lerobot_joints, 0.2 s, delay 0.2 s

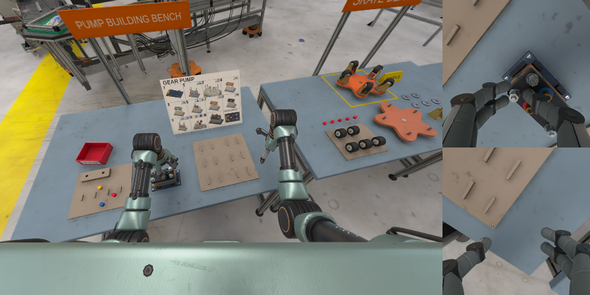R joints 21 -4 87 -3 -108 36, 523 -213 121, 0 0 -100, 81 -59 0, 69, tips 0 -44 146, 12 43 147, -12 43 146. L joints 6 3 99 6 -101 -33, 468 239 83, 8 -6 -100, -82 56 -10, 18, tips 0 18 145, 12 -17 146, -12 -17 147. Torso joints 886. Base. Head 0 56. Camera 125 0 777, 55 0 -83, 0 -100 0
{"right_j1.pos": 20.5, "right_j2.pos": -3.7, "right_j3.pos": 87.4, "right_j4.pos": -3.3, "right_j5.pos": -107.6, "right_j6.pos": 36.1, "right_grip.pos": 55, "right_thumb_x.pos": 0.0, "right_thumb_y.pos": -43.8, "right_thumb_z.pos": 145.8, "right_index_x.pos": 11.5, "right_index_y.pos": 42.5, "right_index_z.pos": 146.5, "right_middle_x.pos": -11.5, "right_middle_y.pos": 42.5, "right_middle_z.pos": 146.4, "left_j1.pos": 6.4, "left_j2.pos": 2.6, "left_j3.pos": 99.1, "left_j4.pos": 5.9, "left_j5.pos": -100.8, "left_j6.pos": -33.2, "left_grip.pos": 14, "left_thumb_x.pos": 0.0, "left_thumb_y.pos": 17.8, "left_thumb_z.pos": 145.5, "left_index_x.pos": 11.5, "left_index_y.pos": -16.7, "left_index_z.pos": 146.5, "left_middle_x.pos": -11.5, "left_middle_y.pos": -17.2, "left_middle_z.pos": 146.6, "t1.pos": 885.6, "forward.pos": 0.0, "left.pos": 0.0, "turn_left.pos": 0.0, "pan.pos": -0.1, "tilt.pos": 56.2}

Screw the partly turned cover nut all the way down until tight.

{"right_j1.pos": 20.5, "right_j2.pos": -3.7, "right_j3.pos": 87.5, "right_j4.pos": -3.3, "right_j5.pos": -107.7, "right_j6.pos": 36.1, "right_grip.pos": 55, "right_thumb_x.pos": 0.0, "right_thumb_y.pos": -43.8, "right_thumb_z.pos": 145.9, "right_index_x.pos": 11.5, "right_index_y.pos": 42.9, "right_index_z.pos": 146.5, "right_middle_x.pos": -11.5, "right_middle_y.pos": 42.9, "right_middle_z.pos": 146.4, "left_j1.pos": 6.2, "left_j2.pos": 2.3, "left_j3.pos": 101.9, "left_j4.pos": 5.2, "left_j5.pos": -102.8, "left_j6.pos": -28.6, "left_grip.pos": 14, "left_thumb_x.pos": 0.0, "left_thumb_y.pos": 18.0, "left_thumb_z.pos": 145.6, "left_index_x.pos": 11.5, "left_index_y.pos": -16.2, "left_index_z.pos": 146.0, "left_middle_x.pos": -11.5, "left_middle_y.pos": -17.6, "left_middle_z.pos": 146.4, "t1.pos": 885.6, "forward.pos": 0.0, "left.pos": -0.1, "turn_left.pos": 0.0, "pan.pos": 0.1, "tilt.pos": 56.2}
